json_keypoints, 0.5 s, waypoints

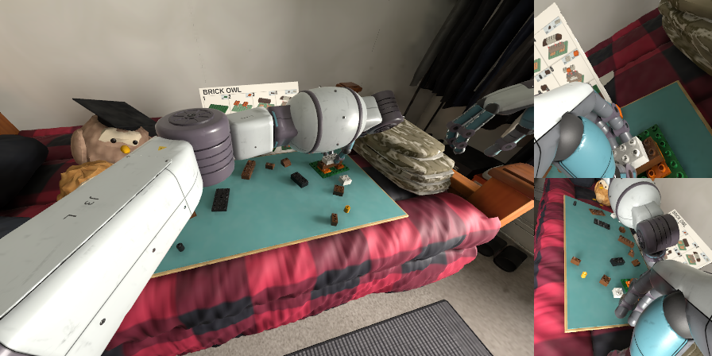R 549 -578 243, -1 0 -100, 50 87 -1, 45, tips 21 25 153, 34 91 155, 9 91 155. L 780 -355 77, 2 1 -100, -97 -26 -3, 25, tips 21 -36 152, 34 -81 154, 9 -82 154. Camera 262 -13 481, 73 -12 -68, -16 -99 0
{"right": {"points": [549.8, -578.2, 363.4, 532.6, -606.8, 243.6, 565.0, -550.1, 243.2], "thumb": [21.3, 25.4, 153.1], "index": [33.6, 91.0, 154.9], "middle": [8.7, 91.2, 154.5]}, "left": {"points": [777.1, -356.9, 197.1, 758.1, -361.1, 76.6, 801.5, -349.4, 77.7], "thumb": [20.7, -36.0, 152.5], "index": [34.2, -81.1, 154.2], "middle": [8.8, -81.6, 154.0]}}

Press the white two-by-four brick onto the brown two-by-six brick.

{"right": {"points": [550.5, -578.4, 363.3, 533.1, -607.3, 243.5, 565.8, -550.1, 243.1], "thumb": [21.4, 25.2, 153.1], "index": [33.6, 90.9, 154.9], "middle": [8.7, 92.1, 155.1]}, "left": {"points": [777.5, -357.1, 197.1, 756.1, -361.7, 76.6, 803.3, -348.9, 77.7], "thumb": [21.6, -33.6, 152.4], "index": [34.2, -82.3, 154.4], "middle": [8.8, -84.2, 154.1]}}
